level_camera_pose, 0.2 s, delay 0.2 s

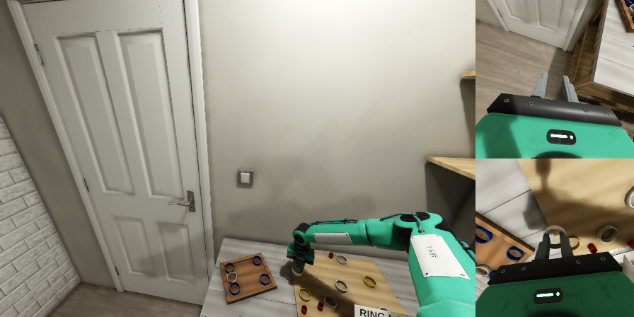R 282 762 557, 1 100 -1, 93 -1 -37, 21. L -329 742 175, -1 73 68, 100 1 1, 30. Base. Camera 1604, 0 35 94, 100 0 0
R571690389501600499593499463021 L418685294499573568600501501030 B500500500

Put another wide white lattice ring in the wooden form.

R546691394501600499597499476025
